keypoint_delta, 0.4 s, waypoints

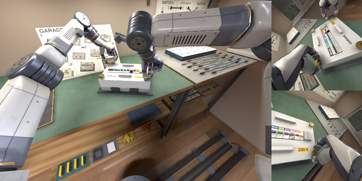R 60 239 378, 0 100 0, 58 0 82, 27, tips 15 26 125, 24 68 126, 6 68 126, -10 40 66, -22 40 59. L -161 239 546, 1 100 0, -100 1 -10, 28, tips 15 -25 125, 24 -68 125, 6 -68 125, -10 -40 65, -22 -39 59. Base. Head -2 41. Camera 336, 0 66 75, 100 0 0

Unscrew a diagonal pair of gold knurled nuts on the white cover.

R500500499498501502501501500t500500500i500500500m500500500r500500500l500500499 L500500499503499503494500498t500500500i500500500m500501500r500500501l500500501 B500500500
